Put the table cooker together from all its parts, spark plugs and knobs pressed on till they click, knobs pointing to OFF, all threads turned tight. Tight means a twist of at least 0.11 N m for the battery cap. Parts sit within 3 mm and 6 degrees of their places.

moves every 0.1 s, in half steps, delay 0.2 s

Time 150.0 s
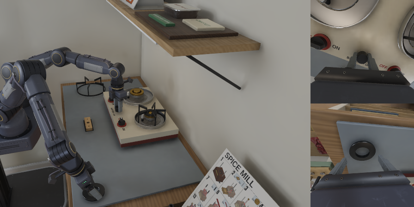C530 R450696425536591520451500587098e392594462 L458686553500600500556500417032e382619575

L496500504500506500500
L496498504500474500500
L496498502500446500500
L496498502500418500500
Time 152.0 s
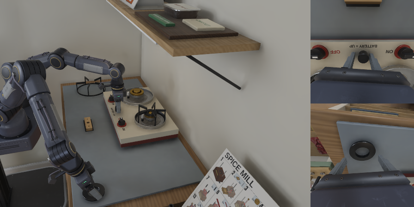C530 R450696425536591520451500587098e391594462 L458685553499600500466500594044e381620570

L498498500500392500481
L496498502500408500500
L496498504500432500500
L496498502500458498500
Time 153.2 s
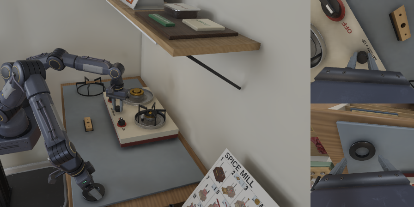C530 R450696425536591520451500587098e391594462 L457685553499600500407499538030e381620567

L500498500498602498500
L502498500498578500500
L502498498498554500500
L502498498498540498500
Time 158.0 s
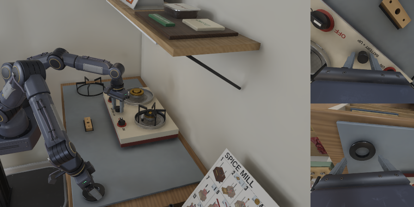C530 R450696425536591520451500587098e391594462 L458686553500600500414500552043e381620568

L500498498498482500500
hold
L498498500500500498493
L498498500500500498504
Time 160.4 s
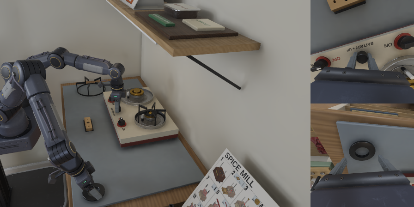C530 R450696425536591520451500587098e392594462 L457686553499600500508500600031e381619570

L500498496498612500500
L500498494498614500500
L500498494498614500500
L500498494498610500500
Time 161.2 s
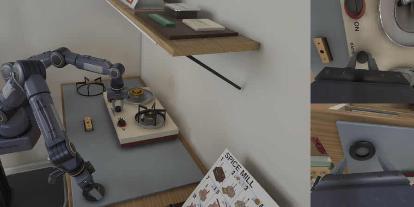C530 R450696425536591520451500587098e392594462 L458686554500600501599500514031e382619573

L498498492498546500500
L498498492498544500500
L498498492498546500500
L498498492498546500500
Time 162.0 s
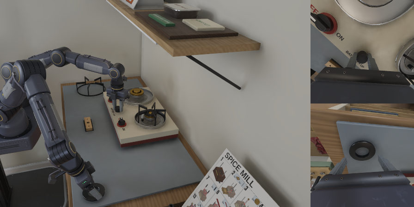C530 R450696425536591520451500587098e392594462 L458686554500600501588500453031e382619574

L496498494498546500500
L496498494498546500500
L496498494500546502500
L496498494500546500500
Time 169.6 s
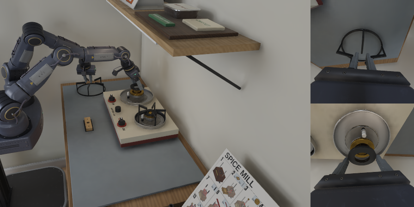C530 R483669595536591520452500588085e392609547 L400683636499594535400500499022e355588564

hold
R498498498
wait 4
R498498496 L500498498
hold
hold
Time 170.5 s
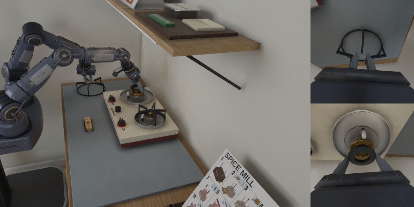C530 R483670595536591520452500587085e393609547 L400683636499594535400500499022e355588564

L498500498
hold
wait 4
R494500500 L500502498502498500500
R492504502498500502500 L500506498
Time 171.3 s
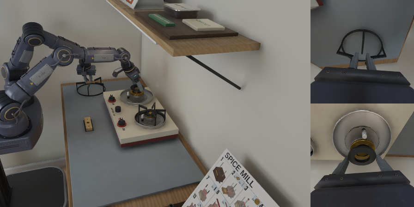C530 R483670595536591520452500587085e393609547 L400683635499594535400500499022e355588564

R492508502 L500514498
R496510498 L498520500
R496512498 L498522498
R498512500 L498518498
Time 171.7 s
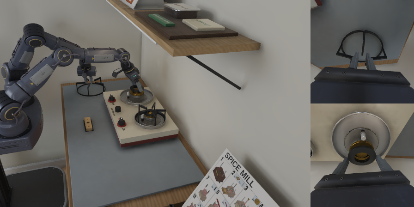C530 R482672595535592519452500588085e392609548 L401685635499593536400500498022e356589563

R498512500 L498514500
R498510498 L500508500500500500478
R496506498
R498502498
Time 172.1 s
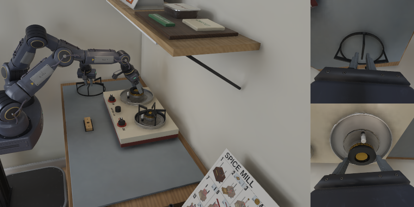C530 R482674595535592519452500587085e392610548 L400689635499593536400500498022e358591564

hold
R498500498
hold
L498498500
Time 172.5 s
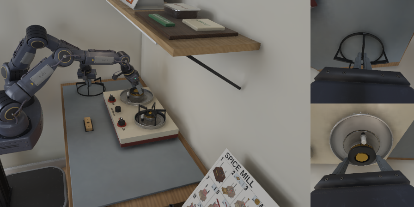C530 R482675595535592519452500587085e393610548 L401689635499593536400500498005e359591564

hold
hold
R498498500500500500513
hold
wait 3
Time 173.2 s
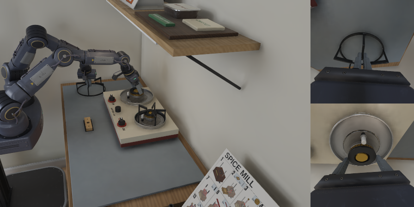C530 R482675595535591519452500587088e392610548 L401689635499593536400500498005e359591564

hold
R498494498 L498494500
R498486498 L498486500
R492474492 L500468498
R480464480500500502500e480472496 L502448496
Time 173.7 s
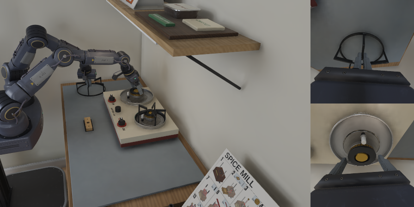C530 R482675595535592519452500587098e392610548 L400689635499593536400500498005e359591564

R465458461 L512430488502506500500
R447460441498500502500 L532422479502514500500
R435466427498500504500 L555426465502520500500
R427470419496500506500 L571432453502526498500e492500488
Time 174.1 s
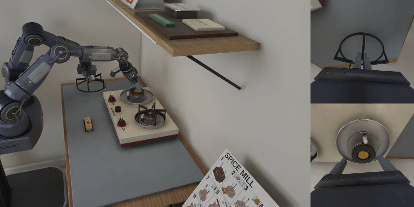C530 R479669591535592519452500587098e388603547 L402680634499594535400499499005e354587563

R425474415496500506500 L581442445502532498500
R425474413 L587448441502534498500
R423476409496500504500 L593452439502536500500
R421478409496500506500 L593458439500536500500
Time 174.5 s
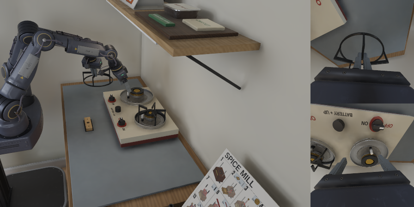C530 R465662575532593518451500587098e375586538 L416666625506593535402500517005e351586562

R421480411496500506500e441454435 L593462439500536498500
R423480413496500506500e441462435 L591466437500534498500
R421478413496500506500e441466425 L595468436502536498500
R421476411496500506500e443470415 L597474436502536498500
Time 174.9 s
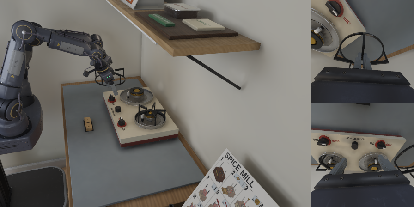C530 R449658557529594516451500587098e362574523 L435658612514594532409499542005e355588564

R429478417 L595484438500536498500
R435480425496500504500 L595494438500536498500
R445484437496502504500 L585510445500532496500
R457488451498502504500 L567528455500526496500
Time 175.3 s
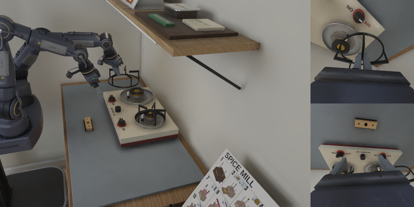C530 R433654539526595515451500587098e350567505 L455653598522594527424499565005e365596567

R467490463 L549540467500518498500
R476492476498500502500 L528544480500510498500
R486494486 L514538494500506498500
L504526500
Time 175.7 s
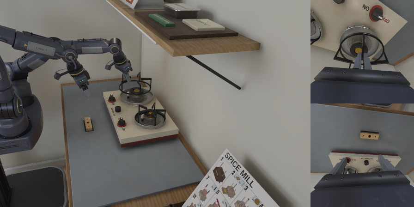C530 R423652528523596514451499587098e343567488 L470659588527594522438499578005e376608571

L498510500
L498502500
hold
L498496502502500498500
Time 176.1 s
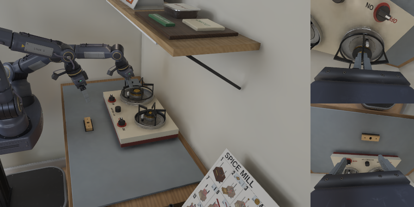C530 R422651526523596513451499587098e343567485 L472665587528594521440500580005e378611571

hold
hold
L496496502
hold
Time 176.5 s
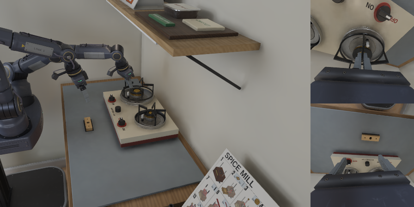C530 R422651526523596513451500587098e343567485 L473665587528594522440500580005e377611570

hold
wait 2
R494498502 L498494502
hold
hold
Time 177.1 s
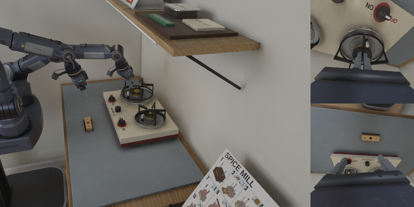C530 R422651526523596513451500587098e343567485 L472665587528594522440500580005e377611570

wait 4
L494498500502500498500
L492502500502500496500
L492504500
L494508500
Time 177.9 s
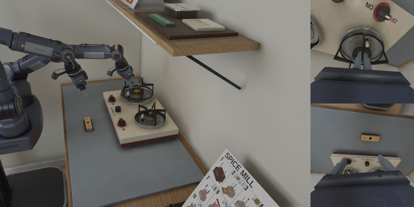C530 R422651526523596513451500587098e343567485 L472665587528593522440499580005e377610570

L498510502
L498512500
L498512502
L496512500
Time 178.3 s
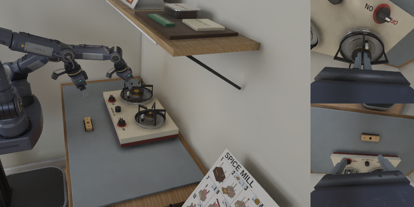C530 R422651526523596513451500587098e343567485 L472668587529593522440500580005e376609569

L496510500
L498506500e504510490
L498504502e504510492
Re498498512 Le504506498
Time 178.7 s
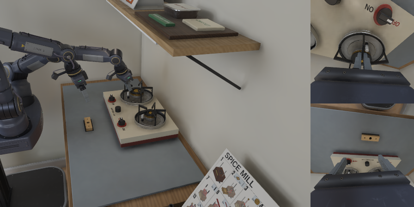C530 R422651526523596513451500587098e343567485 L471671587529593522440500580005e376610568

hold
hold
L498496500
hold
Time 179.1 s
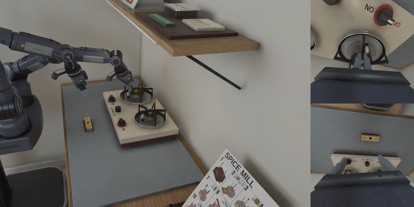C530 R422651526523596513451500587098e342567486 L471672587529593522440500580005e376611567

hold
hold
L498498502500500500517
hold
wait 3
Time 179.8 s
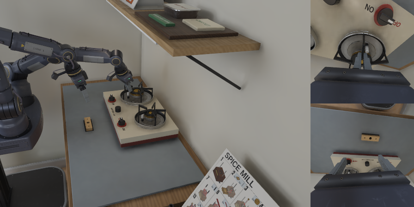C530 R422651526523596513451500587098e342567486 L472672587529593522440500580006e377611567

hold
L498494500
L498486500
L490474504
L476462510
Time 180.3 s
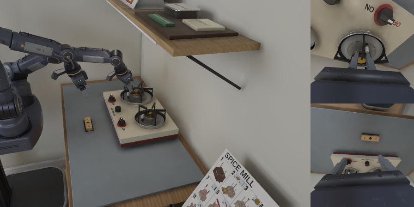C530 R422651526523596513451500587098e342567486 L472672587529593522440500580022e376611567

L456458517500500502540
L432462527498500502540
L411468535498500502540
L397472540498500504540
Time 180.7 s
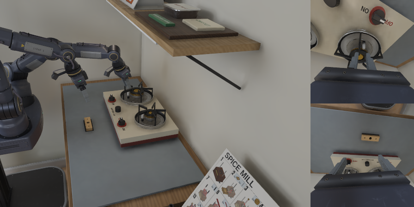C530 R422651526523596513451500587098e342567486 L467665589528593522440499580022e372605567

L391478544498500504532
L393484542498500504500
L391484542498500504500e426442511
L391484542498498504500
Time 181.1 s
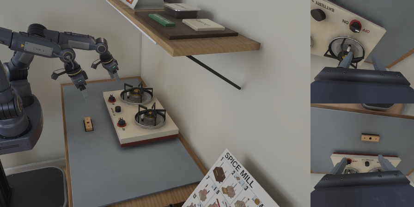C530 R422651526523596513451500587098e342567486 L447659597527594520440500580067e357588567

L391484544498498504500
L391484544498500506500
L391482544498500506500
L393482542498500504500
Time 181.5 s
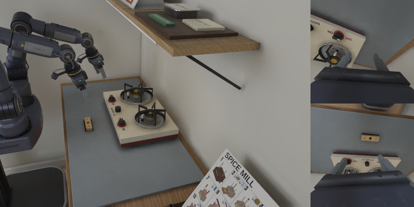C530 R422651526523596513451500587098e342567487 L425656606525595519440500580070e340576570

L397484542498500504500e417474533
L407486539
L425486531500498504500
L442488523500498504500
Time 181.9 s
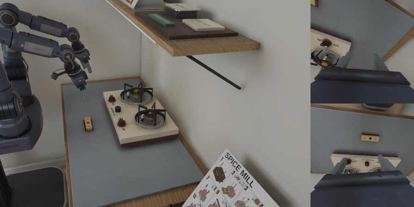C530 R422651526523596513451500587098e342567487 L403653615523596516440500580070e322569578

L456492517
R498498500 L470494512500500502500
L482496508
hold
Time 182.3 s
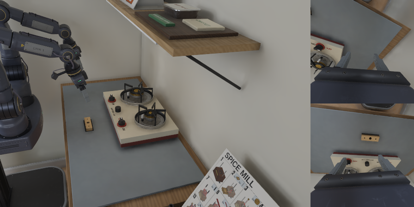C530 R422651526523596513451500587098e342567487 L390651620521596516440500580070e310567583

hold
hold
hold
hold
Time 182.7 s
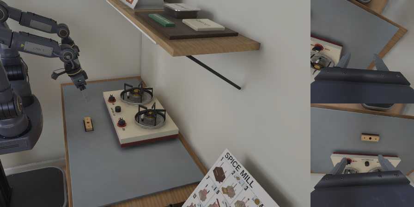C530 R422651526523596513451500587098e342567487 L388651621520597516440500580070e308566584

hold
hold
hold
hold
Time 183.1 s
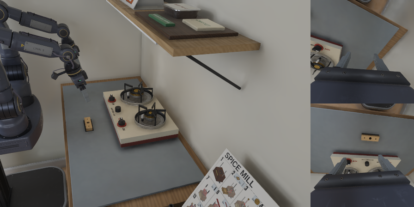C530 R422651526523596513451500587098e342567487 L388651621520597516440499580070e309566584

hold
hold
hold
hold
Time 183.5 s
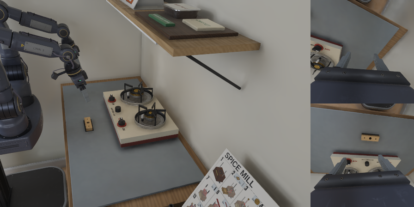C530 R422651526523596513451500587098e342567487 L388651621520597516440499580070e309566584

done
